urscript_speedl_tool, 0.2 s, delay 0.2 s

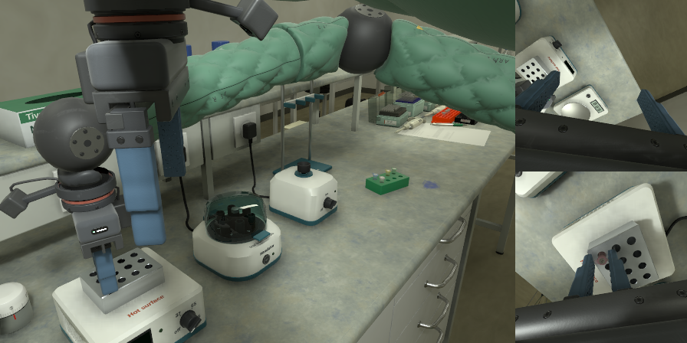R -219 341 443, 0 100 0, -50 0 87, 21. L -82 138 293, 0 100 0, 6 0 -100, 110. Camera 465, -1 39 92, 100 3 0

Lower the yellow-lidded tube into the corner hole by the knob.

speedl(in_tool([-0.002, 0.000, -0.051, 0.00, 0.00, 0.00]), a=5) # right
rq_move(192) # right
speedl(in_tool([0.000, 0.000, 0.000, 0.00, 0.00, 0.00]), a=5) # left
rq_move(0) # left
